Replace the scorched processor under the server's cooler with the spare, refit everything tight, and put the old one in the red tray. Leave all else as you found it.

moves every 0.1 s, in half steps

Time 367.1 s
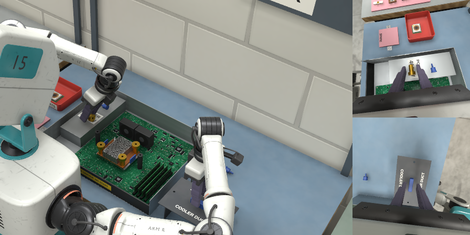C542 R535802500500600500444500417035e536749427 L446808588462589525555500583036e399729579

L507502496519500530500
L507500496518502525500e566508453
L505500497515502520500e556502452
L503500497512500518500
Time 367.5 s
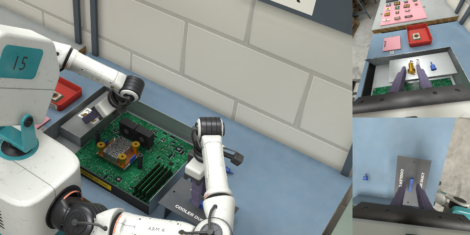C542 R535802500500600500444500417035e535749427 L447808588445575537556500583036e414732569

L502500499
L502500500501500502500
hold
hold
L500502500500500500464
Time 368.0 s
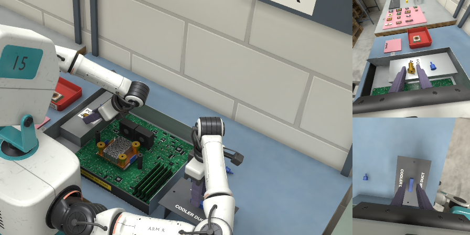C542 R535802500500600500444500417035e535749427 L448808587442572539556500583036e417733566

hold
hold
hold
hold
hold
